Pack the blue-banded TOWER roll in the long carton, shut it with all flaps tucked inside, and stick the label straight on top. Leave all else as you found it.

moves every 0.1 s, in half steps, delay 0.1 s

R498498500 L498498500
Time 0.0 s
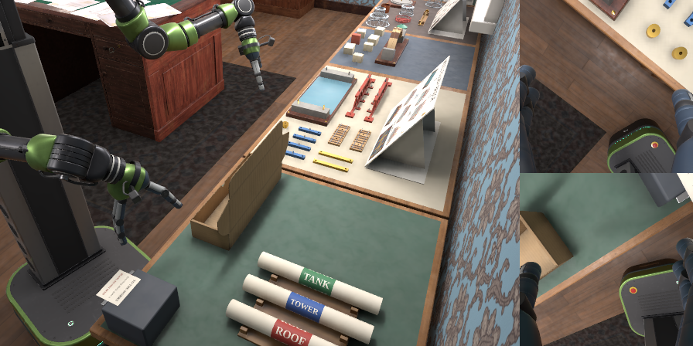C538 R439673424529596494420520443126t500425646i512574647m488574647e327623445 L500664601525596515513512402126t500575645i512426647m488426647e415616558

R493492491486492500500 L507492487506510495500
R487484473466480500500 L523486469517528490500
R479468452438462501500 L541472437530554481500
R472448431412446504500 L558460405541578473500
R467426421394436510500 L563448376549594468500
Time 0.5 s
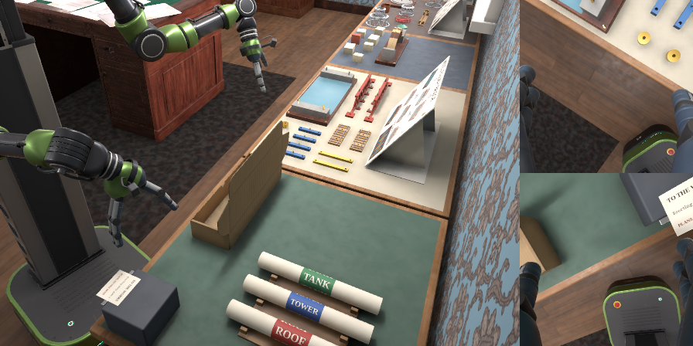C538 R438671421530594483426512434126t500425646i512574647m488574647e326623446 L504663597531593518502518402126t500575645i512426647m488426647e415616555

R465408417387432514500 L563442356553602468500
R463394424388434520500 L551438343553606468500
R460384430388436524500 L538436337551606468500
R457376440393440532500 L522434331549608470500
R450372449397444537500 L505434326547608473500
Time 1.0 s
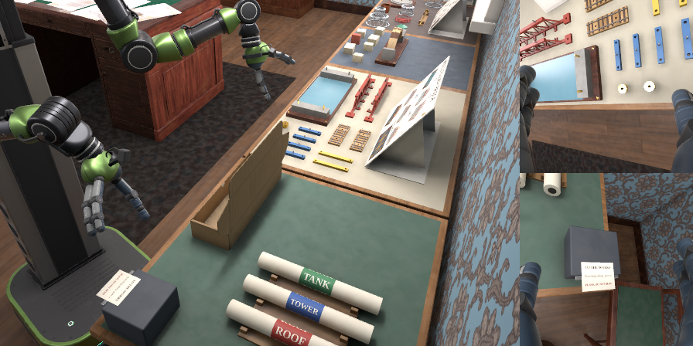C538 R431651403543561434467443425126t500425646i512574647m488574647e320624448 L517650567565575514447558438126t500575645i512426647m488426647e411620544

R445370460402450543500 L489434324548608475500
R438374467409454548500 L473438324546606475500
R428376472413460552500 L455440328546606477500
R419380477420466557500 L437442334546604477500
R409384482426474560500 L420446342546604479500
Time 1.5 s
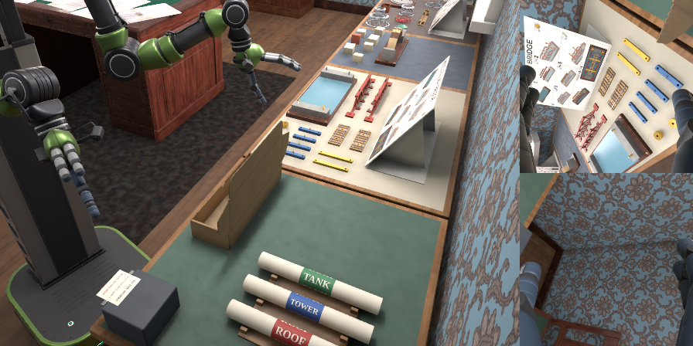C538 R422627396555531422507406467126t500425646i512574647m488574647e313625450 L515639535576563486436577500126t500575645i512426647m488426647e404622535

R402390485432482562500 L407450351546602481500
R392396488441488563500 L397452365546602483500
R382402491447494564500 L386454378547600485500
R383416493458500561500 L388460400543590485500
R395432497469504552500 L401468424537576488500
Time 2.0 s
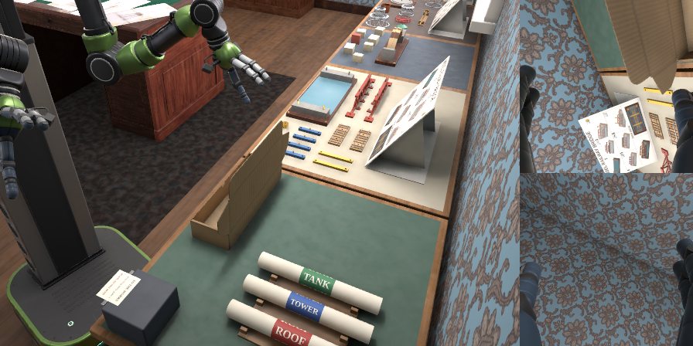C538 R400604392557518420552416518126t500425646i512574647m488574647e306624451 L495628502561565454474571565126t500575645i512426647m488426647e394624532

R421454499480506536500 L428478452525552491500
L459488476516530496500
hold
L494498499502504500500
hold
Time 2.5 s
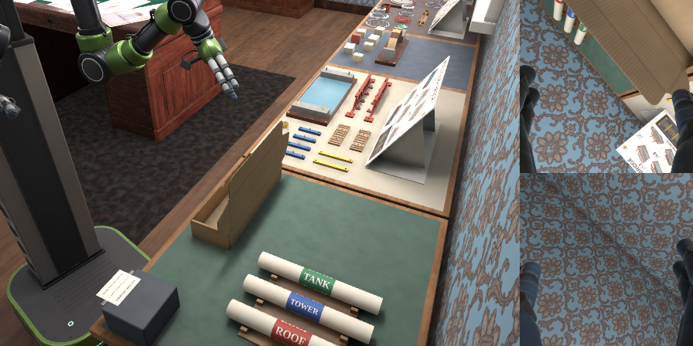C538 R388596392551520416568431525126t500425646i512574647m488574647e303624451 L484625494549570448498561579126t500575645i512426647m488426647e389624532

hold
hold
hold
R494498501
L496496500
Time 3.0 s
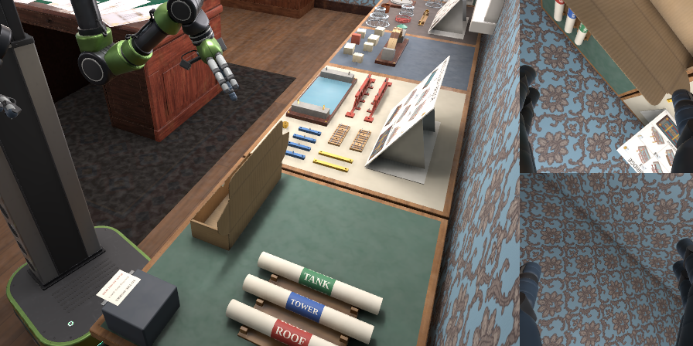C538 R388596392551520416568431525126t500425646i512574647m488574647e303624451 L483625494549570447499561579126t500575645i512426647m488426647e389624532

hold
R496498502
hold
hold
hold
B501501501
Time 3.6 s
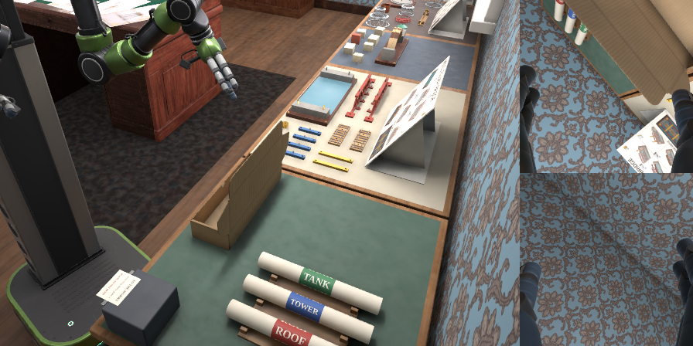C538 R387596392551520416568431525126t500425646i512574647m488574647e302624451 L483624494549569447499561579126t500575645i512426647m488426647e389624532

B508504509
B520509522
L504502502 B534516536
B544522547
B550526554
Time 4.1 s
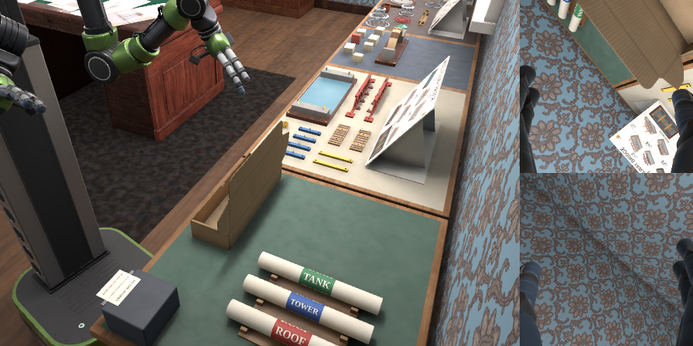C538 R403596394557519420565431530126t500425646i512574647m488574647e313624448 L492623502553569451493561579126t500575645i512426647m488426647e395624533

B552526557
B550525555
B544522548
B534517537
B521510524
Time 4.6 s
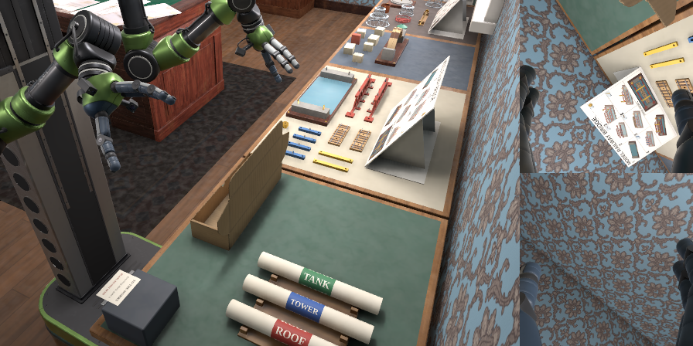C538 R454596403570520432560431542126t500425646i512574647m488574647e352624439 L520625526561570462478561576126t500575645i512426647m488426647e416624538

hold
hold
hold
hold
hold
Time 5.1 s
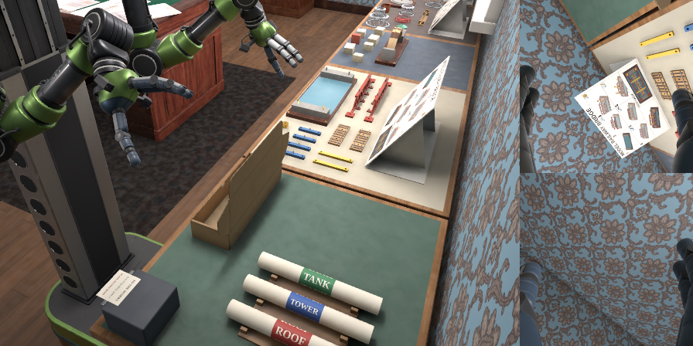C538 R457596405573519434558431543126t500425646i512574647m488574647e360624438 L520624531562569464476561576126t500575645i512426647m488426647e420624540

hold
hold
hold
hold
hold
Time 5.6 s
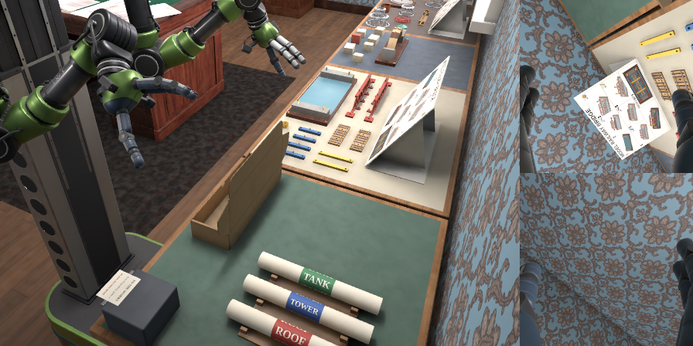C538 R459596406572520434558431543126t500425646i512574647m488574647e360624438 L522625531562570464476561576126t500575645i512426647m488426647e421624540

hold
hold
hold
hold
R496504501 L496504501
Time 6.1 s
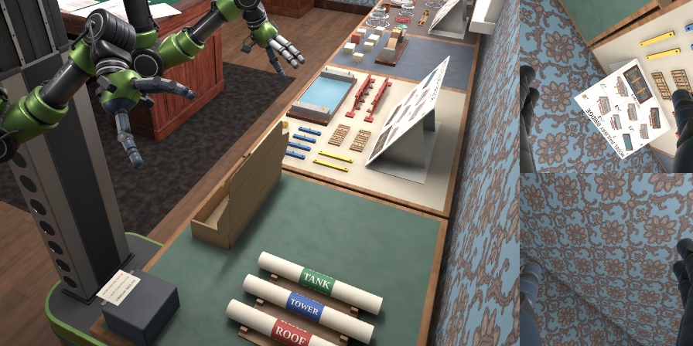C538 R459596405572520434558431543126t500425646i512574647m488574647e360624438 L522625530562570464476561576126t500575645i512426647m488426647e421624540

R496516501e500518500 L496516501e500518500
R496534499e500536500 L496534499e500536500
R498554500e500552500 L498552500e500552500
R498566500e492556499 L500566500e494558501
R498566500e494556499 L500564500e494558501
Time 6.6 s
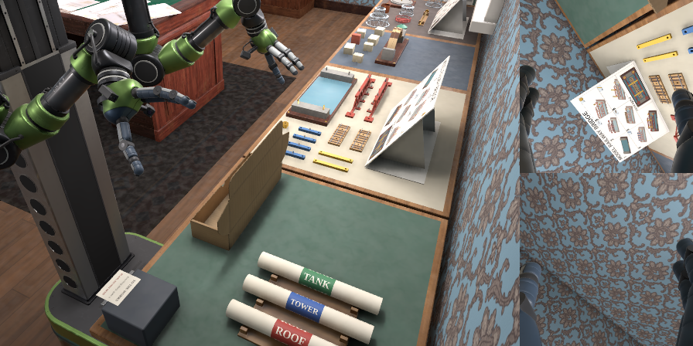C538 R459602405572520434558431543126t500425646i512574647m488574647e360628438 L522630530562570464476561576126t500575645i512426647m488426647e420629540

R498562502e494556499 L498562500e496556501
R498556502e500556500 L496554501e500556500
R498554502e502556500 L496552501e500556500
R498554500e502556500 L496554501e500556500
R498554500e502556500 L498554500e502556500
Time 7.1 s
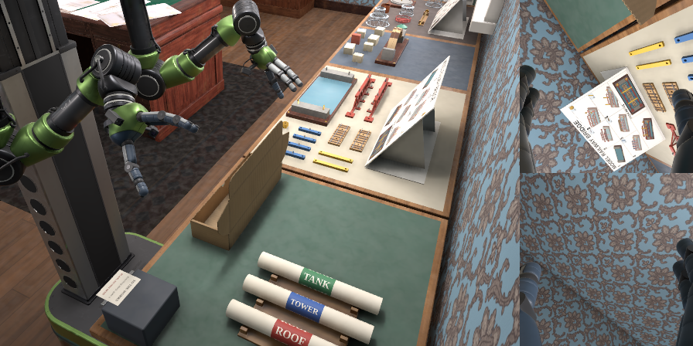C538 R459614406573520434558431543126t500425646i512574647m488574647e359639438 L522643531562569464476561576126t500575645i512426647m488426647e420640540

R498546500e508558501 L498546500e506556499
R496530499e510546502 L498530500e510544500
hold
hold
hold
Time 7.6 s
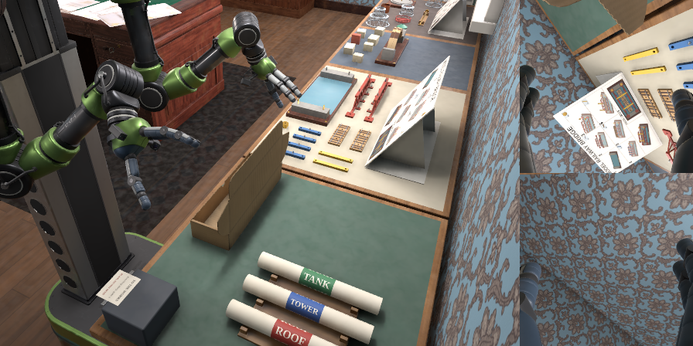C538 R459622405572520434558431543126t500425646i512574647m488574647e360649438 L522650530562570464476561576126t500575645i512426647m488426647e421650540

hold
E496500
E476497
E445494
E412490
E391488
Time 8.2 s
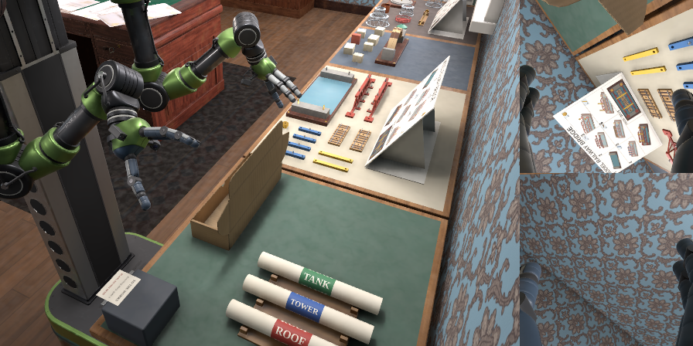C538 R459622405572520434558431543126t500425646i512574647m488574647e360650438 L522650531562570464476561576126t500575645i512426647m488426647e421650540

E388488
E405490
E439494
hold
hold
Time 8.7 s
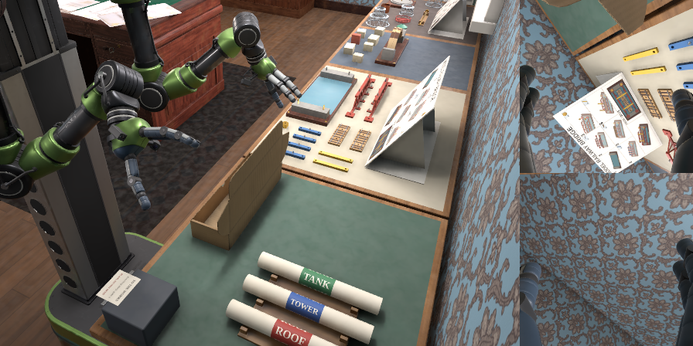C538 R459622405572520434558431543126t500425646i512574647m488574647e360650438 L522650530562570464476561576126t500575645i512426647m488426647e421650540

hold
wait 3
Rt500501500
Rt500517507i500492504m500492504
Rt500550511i500474509m500474509
Rt500581503i500450510m500450510
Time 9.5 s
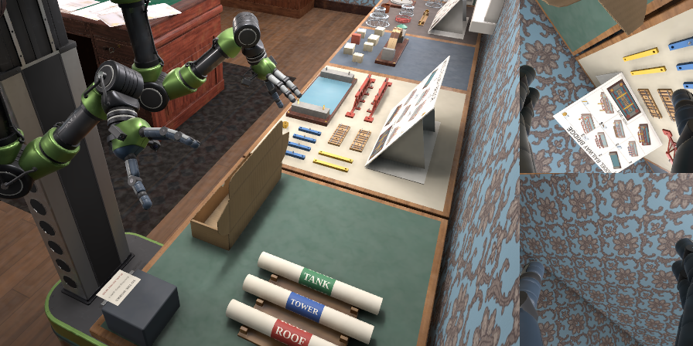C538 R459622405572520434558431543126t500428647i512573647m488573647e360650438 L522650530562570464476561576126t500575645i512426647m488426647e421650540

Rt500597480i500449507m500449507
Rt500571476i500456501m500456501
hold
Ri500485498m500485498
Ri500487498m500487498
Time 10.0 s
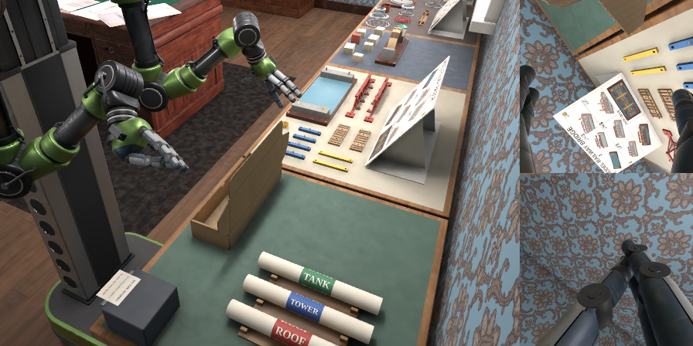C538 R459622405572520434558431543000t500521644i512524658m488524658e360650438 L522650530562570464476561576126t500575645i512426647m488426647e421650540

Rt500502499i500491499m500491499
Rt500487506
Rt500490504
Rt500490504
Rt500490503
Rt500489502
R498498501t500489502
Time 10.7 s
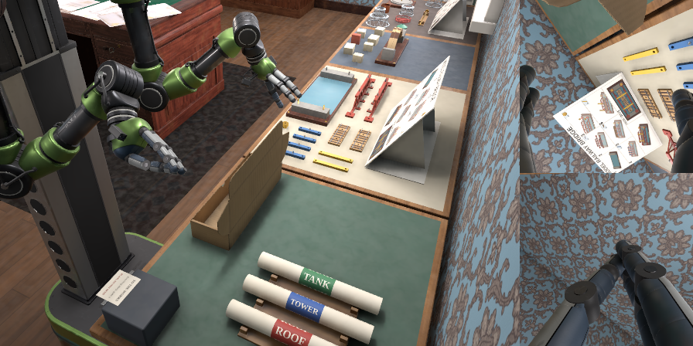C538 R459622405572520434558431543000t500512648i512518657m488518657e360650438 L522650530562570464476561576126t500575645i512426647m488426647e421650540

Rt500489501
Rt500489500
Rt500489499
Rt500489499
Rt500489498
